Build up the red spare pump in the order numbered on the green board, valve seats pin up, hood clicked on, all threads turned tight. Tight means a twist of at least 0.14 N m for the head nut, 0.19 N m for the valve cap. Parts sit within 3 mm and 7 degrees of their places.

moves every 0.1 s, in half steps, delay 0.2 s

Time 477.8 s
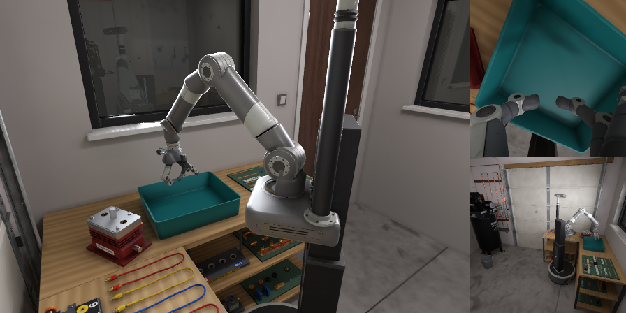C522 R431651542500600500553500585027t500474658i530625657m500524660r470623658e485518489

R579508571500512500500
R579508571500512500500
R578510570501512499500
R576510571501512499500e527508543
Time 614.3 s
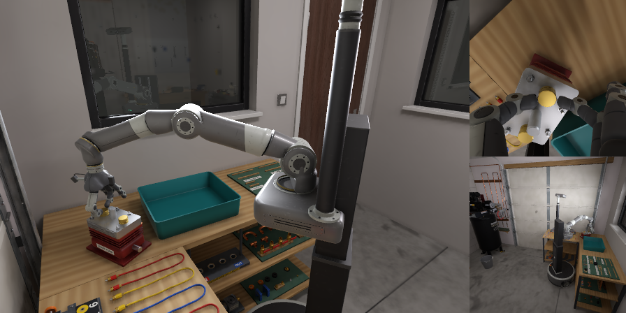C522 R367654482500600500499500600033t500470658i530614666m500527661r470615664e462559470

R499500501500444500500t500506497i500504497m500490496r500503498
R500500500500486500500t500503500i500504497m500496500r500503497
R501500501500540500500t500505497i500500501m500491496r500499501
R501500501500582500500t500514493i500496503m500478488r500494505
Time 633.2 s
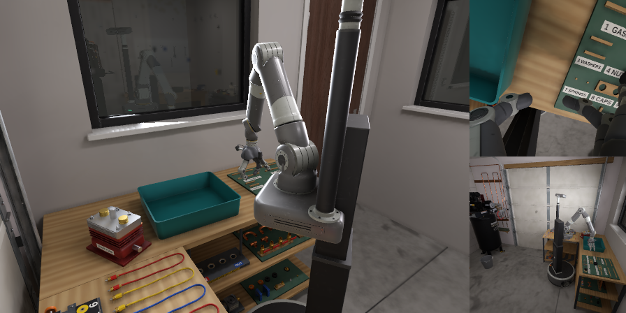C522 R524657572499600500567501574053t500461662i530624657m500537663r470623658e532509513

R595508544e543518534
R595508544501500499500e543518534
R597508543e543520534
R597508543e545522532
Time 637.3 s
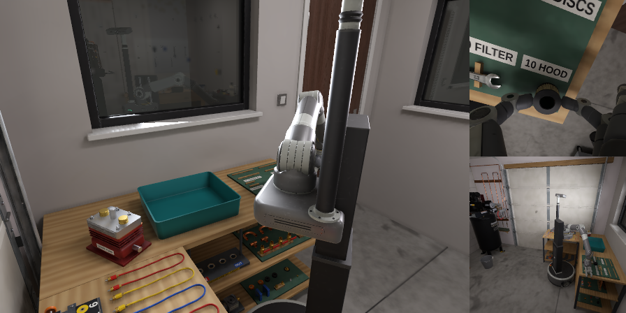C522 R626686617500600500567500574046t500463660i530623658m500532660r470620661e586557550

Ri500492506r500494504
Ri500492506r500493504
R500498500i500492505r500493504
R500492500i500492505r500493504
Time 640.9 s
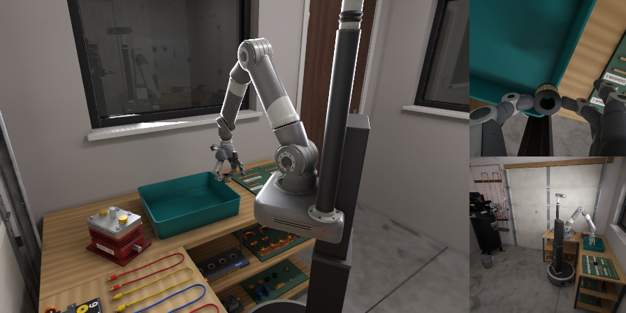C522 R487651555500600500567500574043t500465658i530594676m500532660r470594676e519506500

R408488445
R410488444
R411488442
R411486442499502501500
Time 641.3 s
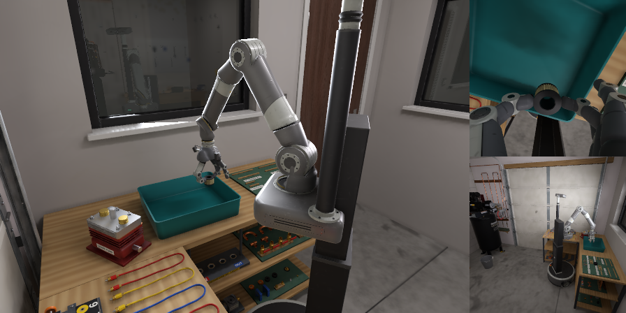C522 R467649542500600501567500574043t500465658i530594676m500532660r470594676e512507492

R411486442
R413488441500500500500
R412488439
R412488439
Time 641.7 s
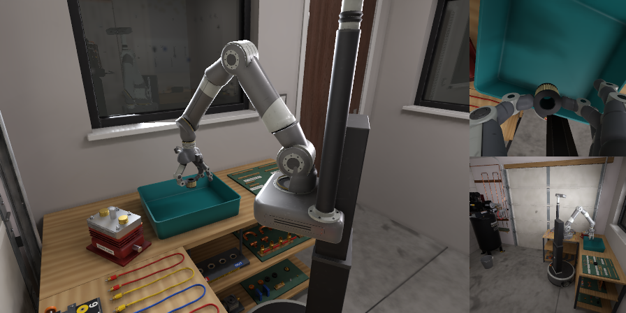C522 R447646529500600500568500573043t500465658i530594676m500532660r470594676e505509485

R414488440
R415486437
R415486437
R416488435e467524481
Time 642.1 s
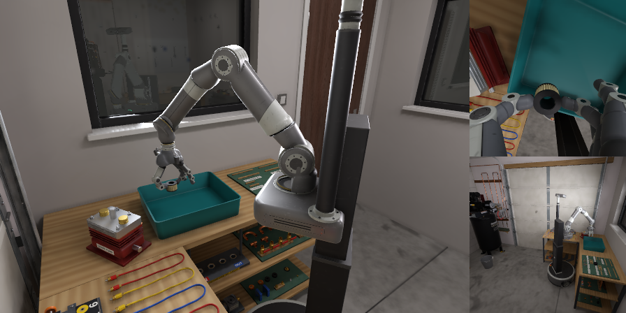C522 R427643515500600500568499574043t500465658i530594676m500532660r470594676e497512479

R416488435
R416488435
R416488433
R418488431
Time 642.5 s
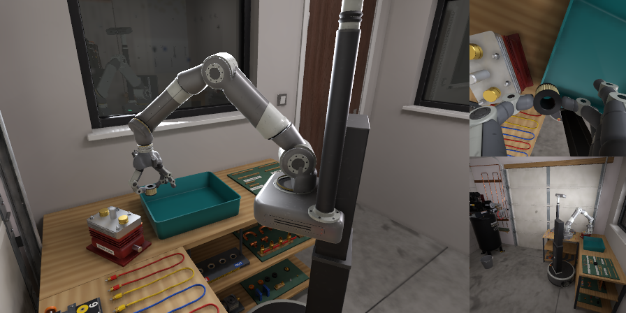C522 R408640500501600500568499574043t500465658i530594676m500532660r470594676e489518473

R419486436
R424488439
R434490444
R449492457
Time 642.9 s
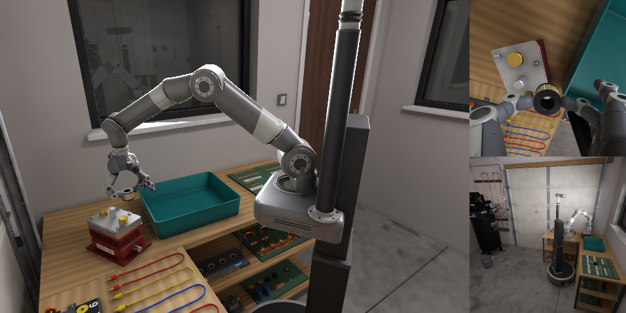C522 R388637483501600500568499574043t500465658i530594676m500532660r470594676e477530466

R465494470
R483498483
Rm500494498
hold
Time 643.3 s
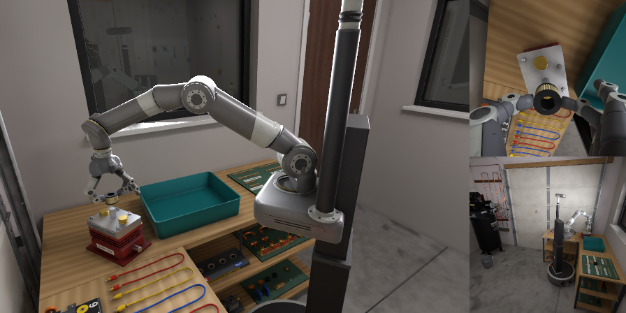C522 R380636476500600500568499574043t500465658i530594676m500532660r470594676e473536463

hold
R500520503
R499538501
R500538500
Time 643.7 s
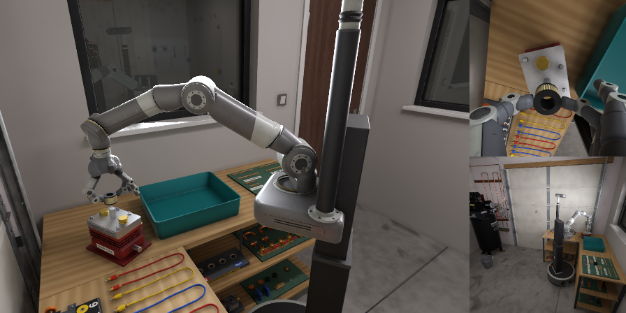C522 R380637476500600500568500574043t500465658i530594676m500532660r470594676e472537463

R500526500
R500524500
R500530500
R500538500
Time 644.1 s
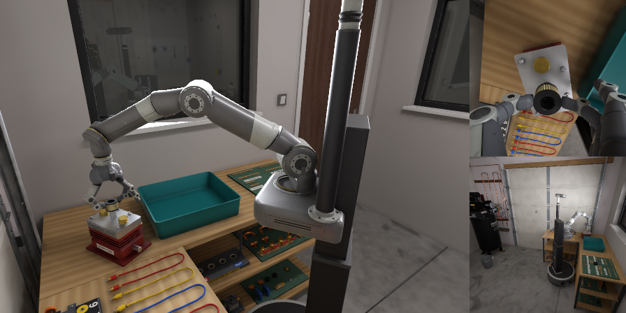C522 R380644476500600500568500574043t500465658i530594676m500532660r470594676e471539463

R500540500
R501532501
R501522501
R501510501
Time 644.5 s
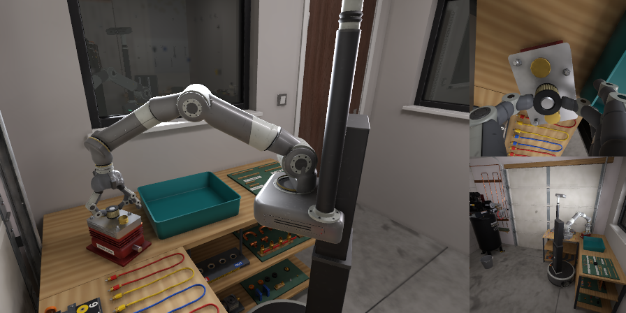C522 R380652476500600500568500574043t500465658i530594676m500532660r470594676e469542463

hold
hold
hold
Rt500502500m500497500
Rt500501500m500499500
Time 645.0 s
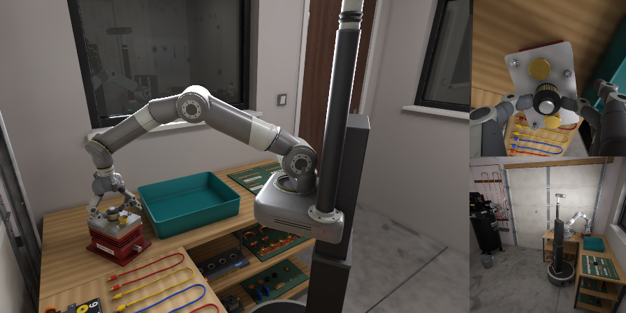C522 R380654476500600500568500574043t500464658i530594676m500531659r470594676e468543463

Rt500499501m500501500
Rt500497504m500503500
Rt500498504
Ri500502499m500502502r500502499
Ri500504498m500502503r500504498
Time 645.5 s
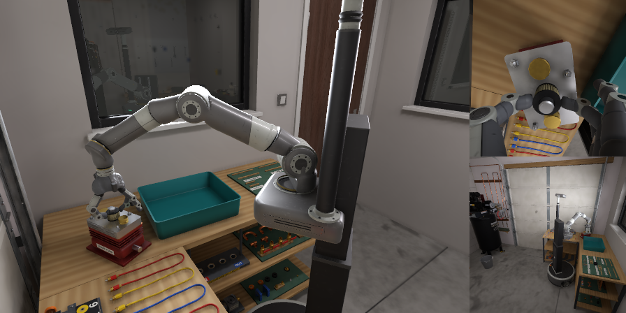C522 R380654476500600500568500574046t500463659i530594676m500533660r470594676e468543463

Rt500500501
R501482501
R504448504t500501498i500512494m500501501r500513493
R524432518t500498502i500513493m500503505r500514492
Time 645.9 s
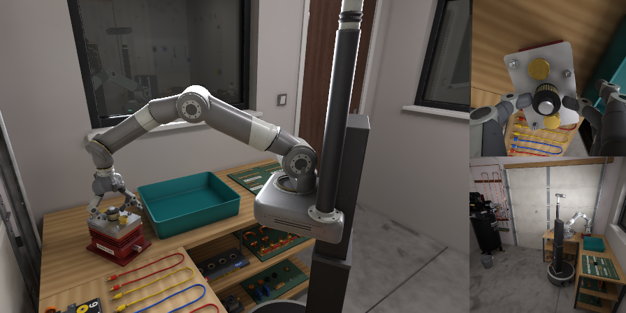C522 R380654476500600500568500574051t500461662i530597675m500535662r470597675e468543463

R554444540i500513492r500516491
R573466558t500496505i500512492m500504506r500513491
R580488566499502499500i500510493r500511492
R582504566i500508494e543452534
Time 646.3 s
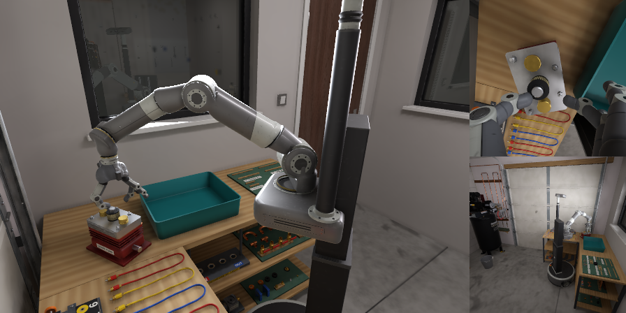C522 R386642480500600500568500574055t500460664i530609668m500538666r470612667e475533464

R581510564i500507495
R582510566r500504496
R583512563501502499500i500504497r500503497
R583512563r500503497
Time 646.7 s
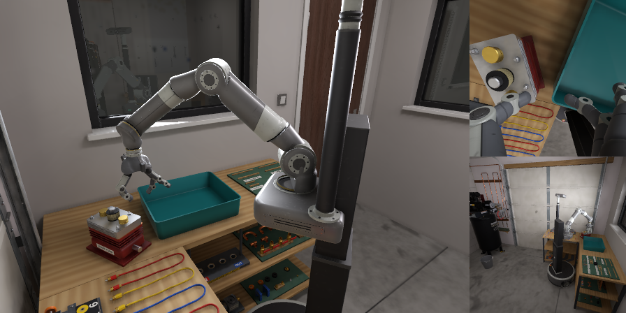C522 R404642495499600500568501573061t500457668i530620660m500541670r470621660e485522471

R582512566r500505496
R581512567i500501499
R581512564t500499500r500503497
R583510563
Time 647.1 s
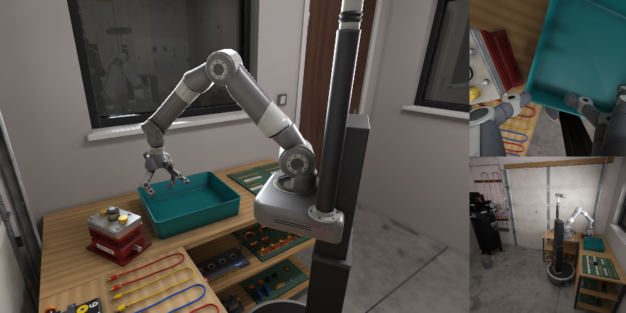C522 R422645510500600500569500573060t500457668i530624657m500541670r470622660e493515477

R581510564
R581512564500502500500
R582512566
R584512565
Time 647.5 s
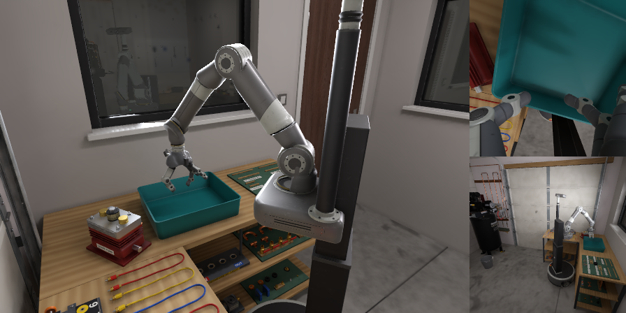C522 R440647525500600500569500573061t500457667i530625657m500541670r470625657e500511483

R583512563
R581512564
R581512564e527500540
R584512565500502497500e529502541
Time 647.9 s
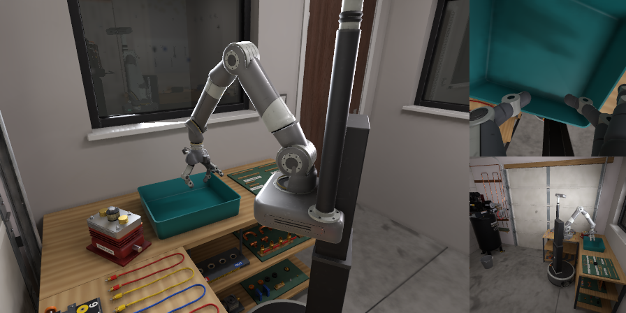C522 R459650539499600500569501572061t500457668i530625657m500541670r470625657e507509491

R582510566
R581512564500502500500
R581512564
R583512563
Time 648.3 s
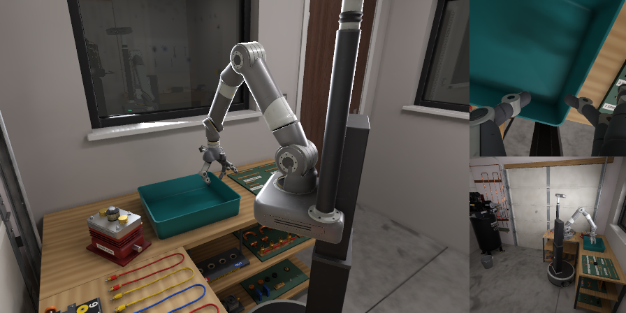C522 R477653554500600500570500572061t500457668i530625657m500541670r470625657e513509500

R581512564
R582512566
R582512566
R583514563
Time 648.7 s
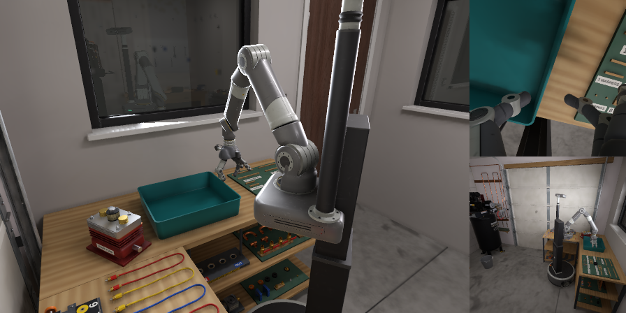C522 R498656570500600500570501571061t500457668i530625657m500541670r470625657e521512512

R581514564501502499500
R581514564
R583514563
R583514563
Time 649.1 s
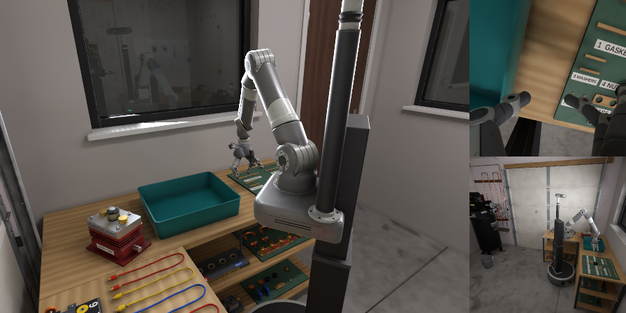C522 R514659583500600500570500571061t500457668i530625657m500541670r470625657e525515519

R581512564500502500500
R581512564
R581514564e547532544
R583514563
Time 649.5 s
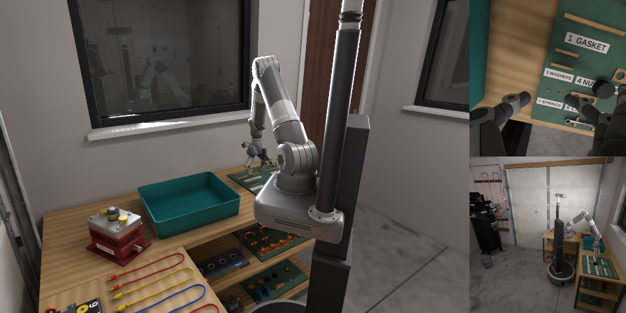C522 R532662598500600499571500571061t500457668i530625657m500541670r470625657e533522530

R583514563
R577514560503502500500
R570512555
R560510546
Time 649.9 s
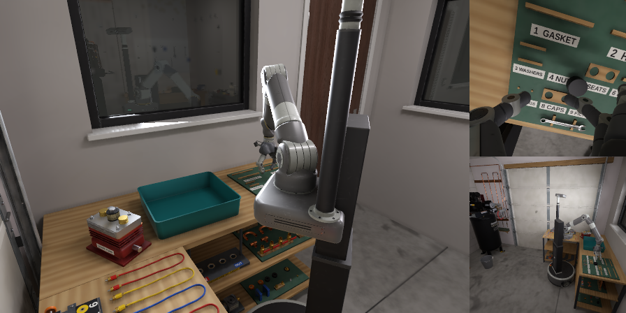C522 R551665613500600499571501570061t500457668i530625657m500541670r470625657e543530540

R543508534
R524504521
R511500509
hold
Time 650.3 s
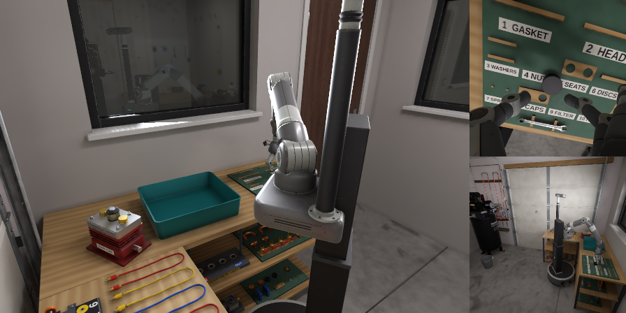C522 R564667623500600500572501570061t500457668i530625657m500541670r470625657e550538546

hold
hold
hold
R500526500
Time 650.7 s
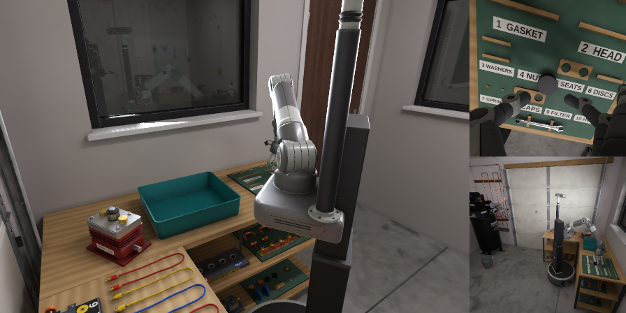C522 R566668624500600500572500570061t500457668i530625657m500541670r470625657e551539547

R500550500
R503562500
R503558500
R501550499
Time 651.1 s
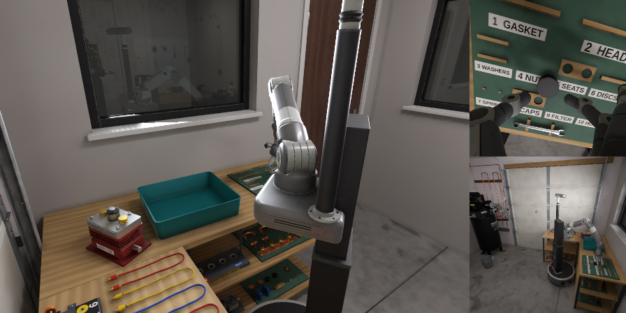C522 R565673624500600500572500570061t500457668i530625657m500541670r470625657e551542549

R500538500
R501526499
R501516499
R500508500
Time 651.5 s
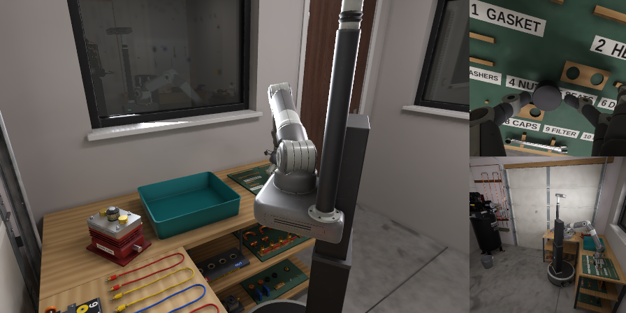C522 R566685624500600500572500570061t500457668i530625657m500541670r470625657e551549552

hold
hold
Rt500502498m500496494
Rt500505492m500495492
